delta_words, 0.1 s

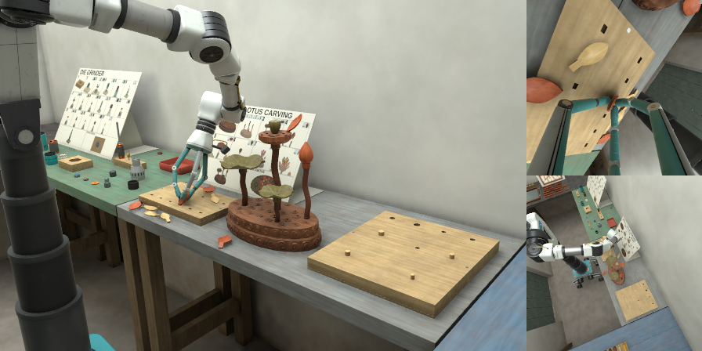R -261 493 1356, -34 87 -37, -58 -50 -64, 9, tips 0 -15 200, 5 5 200, -8 5 200. Base. Camera 543, -1 31 95, 100 4 0

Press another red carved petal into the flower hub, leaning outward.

R right 0 close 9t500509497i491493495m511493496
